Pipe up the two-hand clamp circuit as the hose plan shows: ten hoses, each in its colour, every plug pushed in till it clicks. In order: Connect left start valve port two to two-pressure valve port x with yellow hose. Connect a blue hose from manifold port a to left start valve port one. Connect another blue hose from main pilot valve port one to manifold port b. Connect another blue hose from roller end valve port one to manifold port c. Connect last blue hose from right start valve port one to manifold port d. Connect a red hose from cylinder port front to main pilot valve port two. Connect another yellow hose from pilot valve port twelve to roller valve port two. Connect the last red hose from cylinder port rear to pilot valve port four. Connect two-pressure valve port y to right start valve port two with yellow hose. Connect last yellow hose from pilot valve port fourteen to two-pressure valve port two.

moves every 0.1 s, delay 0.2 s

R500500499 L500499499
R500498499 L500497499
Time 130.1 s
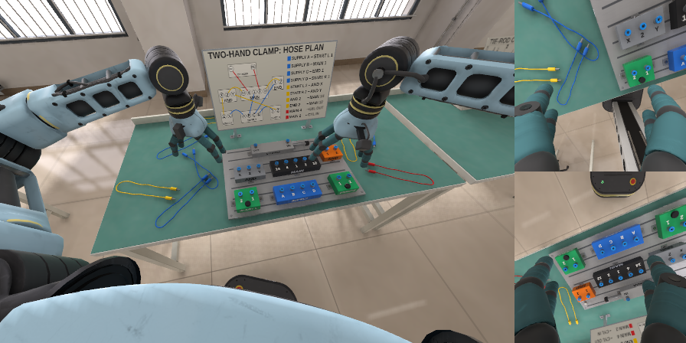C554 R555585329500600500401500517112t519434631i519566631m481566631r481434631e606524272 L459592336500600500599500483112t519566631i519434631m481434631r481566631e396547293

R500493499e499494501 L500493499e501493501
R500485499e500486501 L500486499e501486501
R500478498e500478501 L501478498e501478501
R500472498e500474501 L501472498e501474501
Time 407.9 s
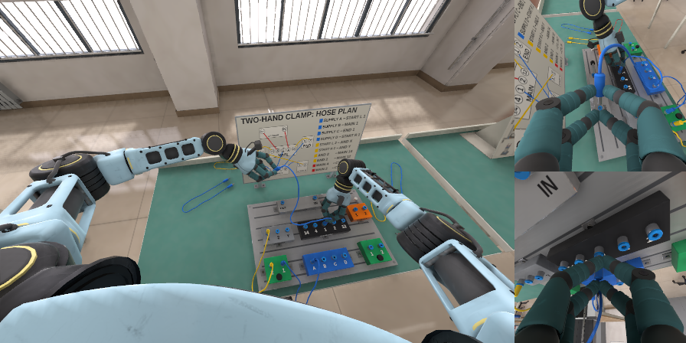C554 R575668318483587453594500466000t519499630i519507633m481504631r481494632e591590273 L513621339580560498498500400005t518510630i519488630m481494630r481504630e407574297

Rt500520487i500465475m500468477r500534476
Rt500517490i500469480m500473482r500529481
Rt500513493i500475485m500478487r500524486
Rt500510496i500481491m500484492r500518491
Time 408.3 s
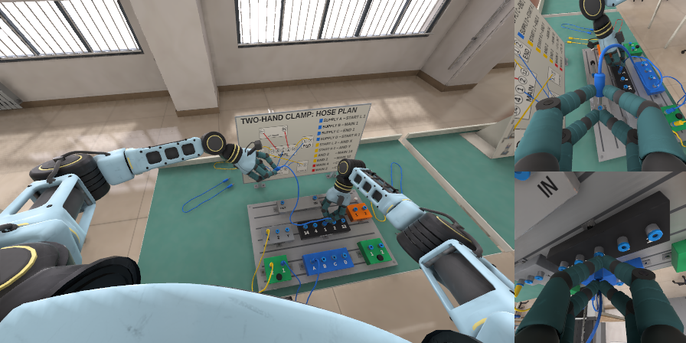C554 R575668318483587453594500466000t519498630i519507633m481504631r481493632e591590273 L513621339580560498498500400005t518510630i519488630m481494630r481504630e406574297

Rt500506498i500487495m500490496r500512495
hold
Ri500487494
Rt500508496i500485493m500488494r500514493
Rt500509496i500484492m500487494r500515493
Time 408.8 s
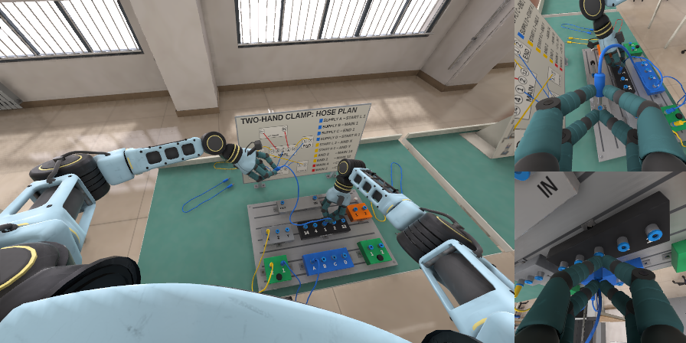C554 R575668318483587453594500466000t519497632i519508633m481505632r481492633e591590273 L512621339580560498498500400005t518510630i519488630m481494630r481504630e406574297

Rt500509495i500483491m500486493r500516492 Lt500485493i499526485
Rt500510495i500482491m500485492r500518491
Rt500511494i500481490m500483491r500519490
Rt500512494i500479489m500482490r500520489
Ri500478489m500481490r500521489
Rt500513493i500477487m500480489r500522488
R500501500t500514493i500476487m500479488r500524487
R501502501t500515492i500475485m500478487r500525486
R501503501i500474485m500476486r500526485
R501505500t500516491i500472483m500475485r500527484
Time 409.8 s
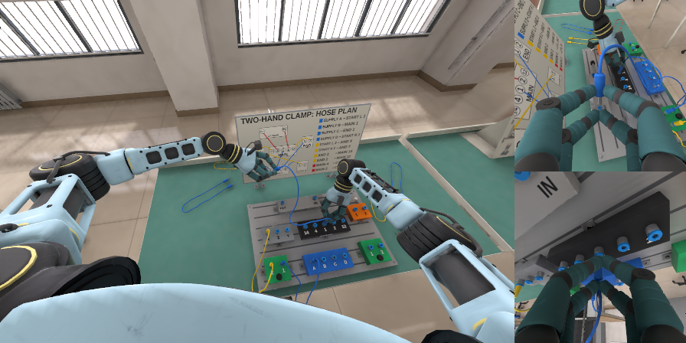C554 R575668318483587453594500466000t519498631i519508633m481505632r481493632e591590274 L512621339580560498498500400005t518510630i519488630m481494630r481504630e406574297

R501507499t500517490m500474484r500528483
R501508499i500470482m500473483r500529482
R501508499t500518489i500469480m500472482r500530481
R501509498t500519489i500468479m500471481r500531480
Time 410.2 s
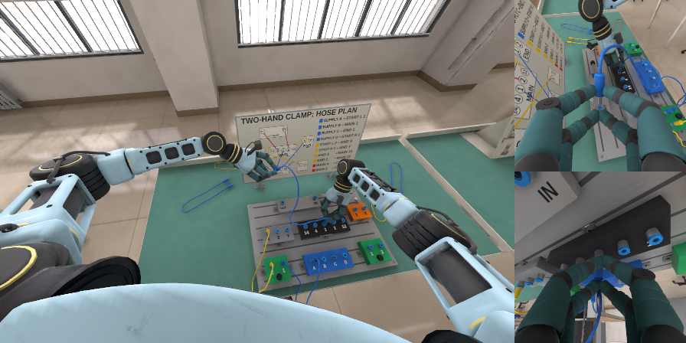C554 R575670319483587453594500466000t519498631i519508633m481505632r481493632e589590275 L513621339580560498498500400005t518510630i519488630m481494630r481504630e407574297

R501511498i500467478m500470480r500532479
R502512497t500520488i500466477m500470479r500533478
R502512497t500520487i500465476m500469478r500533477
Rt500521487i500464475m500468477r500534476 Li499526485
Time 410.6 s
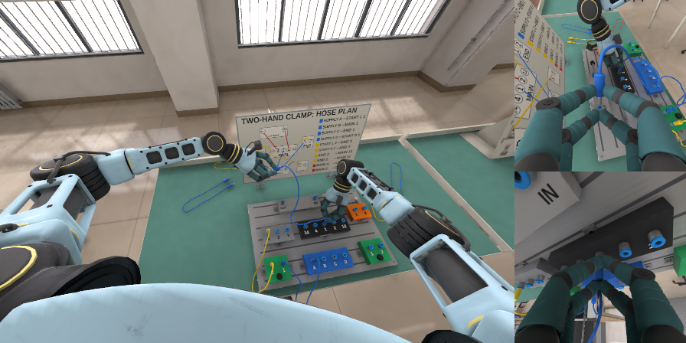C554 R575670320482586453594500466000t519498631i519508633m481504631r481493632e587590278 L513621340580560498498500400005t518510630i519488630m481494630r481504630e407574298

Rt500522486i500464474m500467477r500535476
Ri500463473m500466476r500536475 Li499526485
Rt500523485i500462472m500466475r500537474 Li499526485
Rt500524484i500461470m500465473r500538472 Li499526485
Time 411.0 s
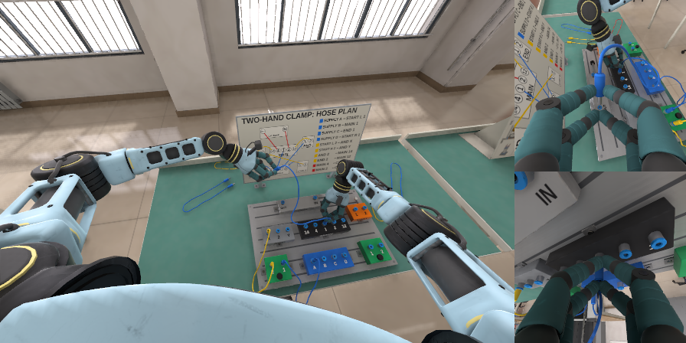C554 R575671320482586452594500466000t519498630i519508633m481504631r481493631e586590278 L513621340580560498498500400005t518510630i519488630m481494630r481504630e407574298

Ri500460469m500464472r500539471 Li499526485
Rt500525483i500459468m500463471r500539470 Li499526485
Ri500459467m500463470r500540469 Li499526485
Rt500526482i500458466m500462469r500541468 Li499526485
Rt500526481i500457464m500461467r500542466 Li499526485
Rt500527480i500457463m500460466r500542465 Li499526485
Ri500456462m500460465r500543464 Li499526485
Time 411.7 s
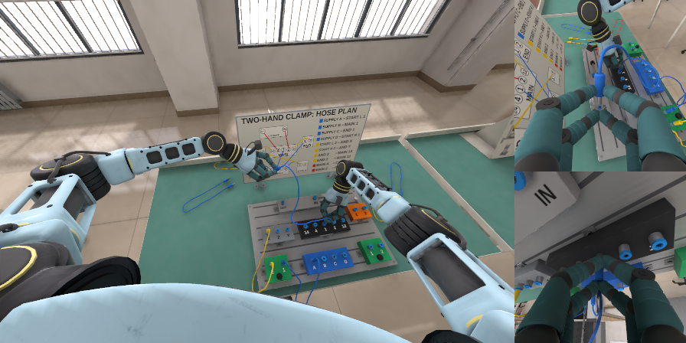C554 R575671320482586452594500466000t519499630i519508633m481504631r481493631e586590278 L513621340580560498498500400005t518510630i519488630m481494630r481504630e407574298

Rt500528480i500455460m500459464r500543463 Li499526485
Rt500528479i500455459m500459463r500544462 Li499526485
Rt500529478i500454457m500458461r500545460 Li499526484
Rt500529477i500453456m500458460r500545459 Li499526484
Rt500530477i500453455m500457459r500546458 Li499526485
R501505498t500530476i500453454m500456458r500546456 Li499526485
R501502498t500530476i500452453m500456457 Li499526485
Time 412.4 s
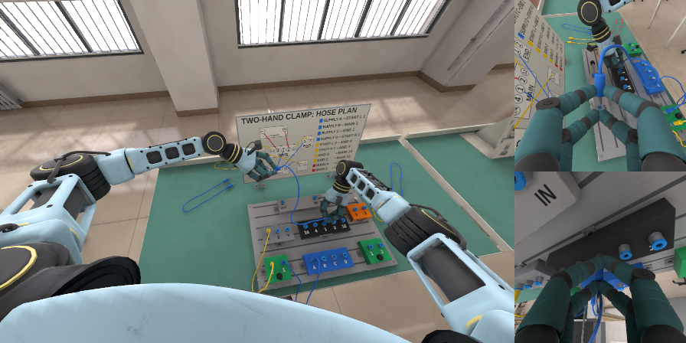C554 R575671320482586452594500466000t519499630i519508633m481504631r481493631e586590278 L513621340580560498498500400005t518510630i519489630m481494630r481504630e407574298

R501499498 Li498526485
R501497498i500453454m500457458 Li498526485
R501497498t500521485i500461468m500465472r500538470 Li498526485
Rt500502496i500484489m500489492r500515491 Li498526485
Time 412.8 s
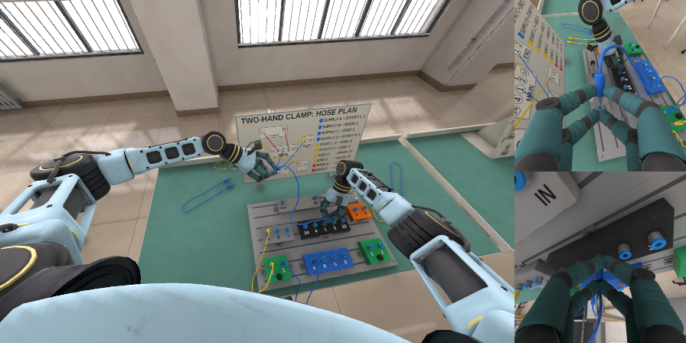C554 R575671319483587453594500466000t519500630i519508633m481504631r481493632e588590275 L513621339580560498498500400005t518510630i519489630m481494630r481504630e406574297

Rt500487501i500505498m500509500r500495499 Li498526485
Rt500487502i500508499m500512501r500492500 Li498525485
Rt500490502m500512501r500491500 Li498525485
Rm500508501r500493500 Li498525485
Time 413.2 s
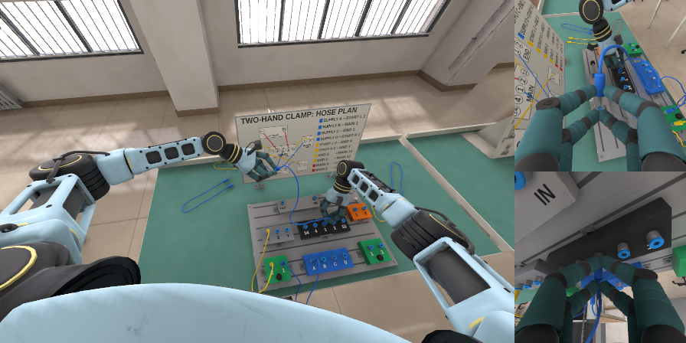C554 R575671319483587453594500466003t519490630i519509631m481509630r481489631e589590275 L512621339580560498498500400005t518510630i519489630m481494630r481504630e406574297

R500499499m500502500r500497500 Li498526485
R500498499r500500499 Li498525485
R500491501r500502500 Li498525485
R501483503 Li498525485
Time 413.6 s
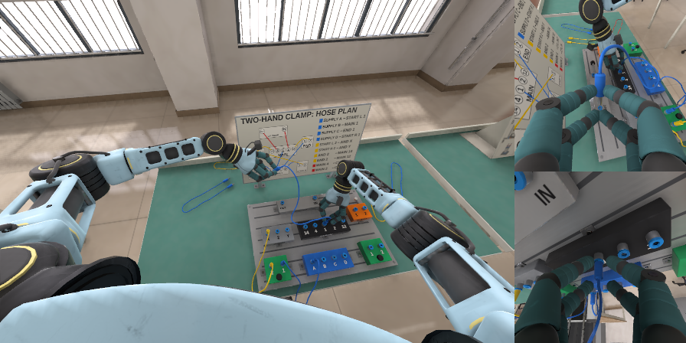C554 R575670319483587453594500466014t519485631i519515631m481516631r481483631e589590275 L512621339580560498498500400005t518510630i519489630m481494630r481504630e406574297

R502470507501498500500 Li498525485
R501460509504494499500e517485500 Li498525485
R497451508509485498500 Li498525485
R492447505514475497500 Li498525485
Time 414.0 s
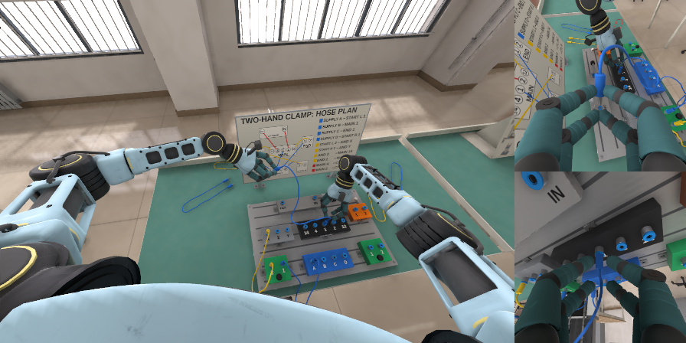C554 R576659322486589456595500470014t519485631i519515631m481516631r481485631e593588274 L512621339580560498498500400005t518510630i519489630m481494630r481504630e406574297

R487448503516466498500 Li498525485
R485450502517461499500 Li498525485
R484454502517458502500 Li498525485
R484457501516457504500 L501499499i498525485
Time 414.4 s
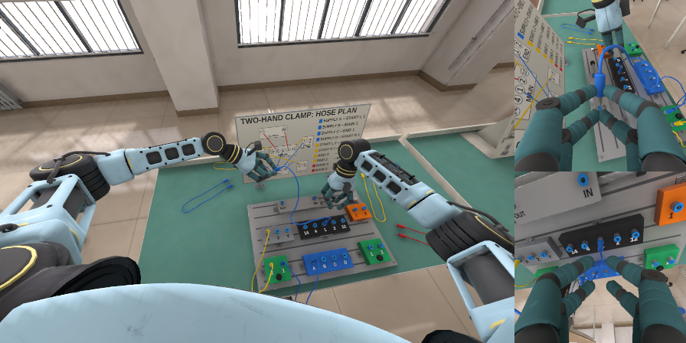C554 R572643324501596470600500505014t519485631i519515631m481516631r481485631e603582271 L512621339580560498498500400005t518510630i519489630m481494630r481504630e406574297

R485458500515457506500 L507499497501501502500i498525485
R486459499515458509500e519483489 L514500493501501505500i498525485
R488460499516459512500e522483484 L525500489501501510500i498525485
R489462498516460516500 L535499486501501513500i498525485
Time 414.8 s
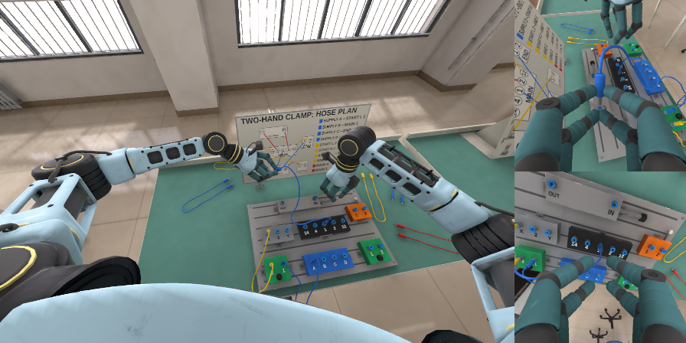C554 R567626325503600496580500560014t519485631i519515631m481516631r481485631e610577267 L516622338578563498497500400005t518510630i519489630m481494630r481504630e408574298

R491463499516462520500 L545499482501502517500i498525485
R493465499516464524500 L551500480501502519500i498525486
R495469500515468529500 L549500480502502519500i498525486
R496473500514472533500 L543499482502502516500i498525486
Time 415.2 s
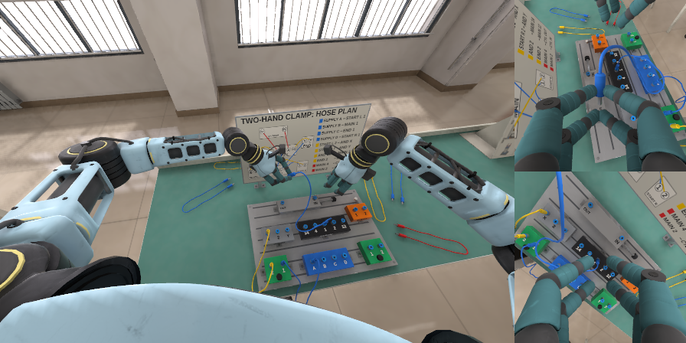C554 R562613325476597511544500590014t519485631i519515631m481516631r481485631e618572259 L531622332563578496494500400005t518510630i519489630m481494630r481504630e422570308

R497477502511476533500 L532499486502501512500i498525486
R497481502508480530500 L522499490501501508500t501484492i498525485
R497486503505485524500 L510500494501500505500i498525485
R497491502503489517500 Li498525486
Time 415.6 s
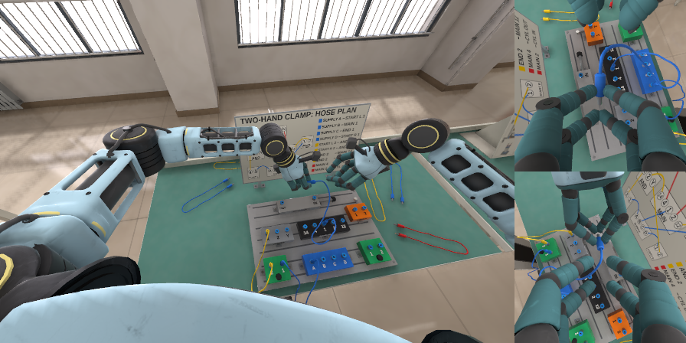C554 R560605326439579509515501599014t519485631i519515631m481516631r481485631e621572251 L542622328551586496492500400005t519510630i519489630m481494630r481504630e439567313

R497495501502494510500 L499499499i498525486
Li498525486
R499499499 Li498525486
Li498525486
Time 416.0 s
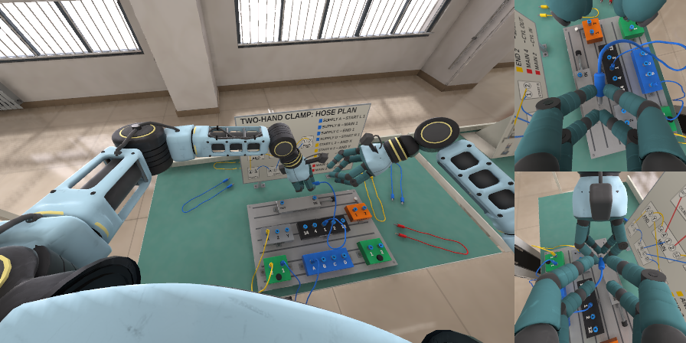C554 R560603326429571506508500600014t519485631i519515631m481516631r481485631e621574250 L543622328549587497492500400005t519510630i519489630m481494630r481504630e441566313

Li498525486
Li498525486
Li498525486
R498499499 L497500499i498525486
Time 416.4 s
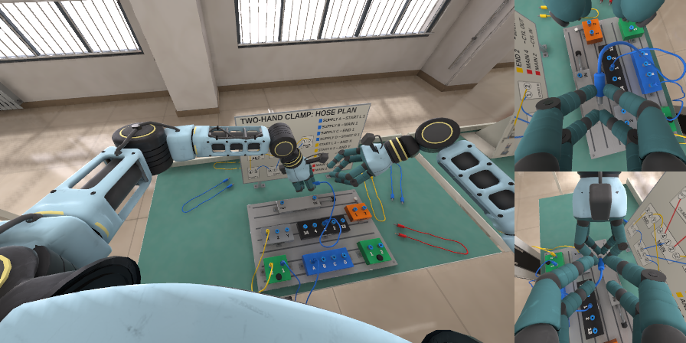C554 R560603327429571506508500600014t519485631i519515631m481516631r481485631e621574250 L543622328550587497492500400005t519510630i519489630m481494630r481504630e441566313

R497500499 L497500499i498525486
L497500499i498525486
Li498525486
Li499525486
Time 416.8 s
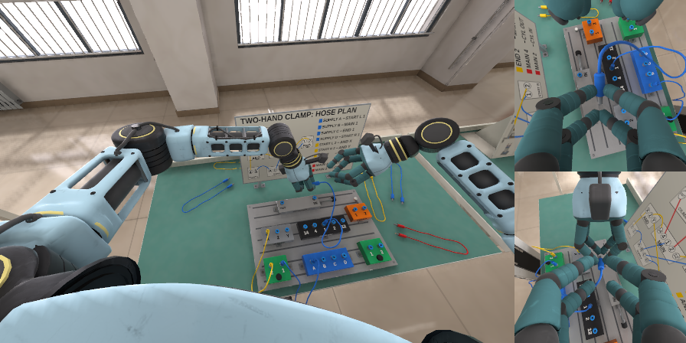C554 R560603327429571506508500600014t519485631i519515631m481516631r481485631e621574251 L543622328550587497492500400005t519510630i519489630m481494630r481504630e441566313

Li499525486
Li499525486
Li499525486
hold
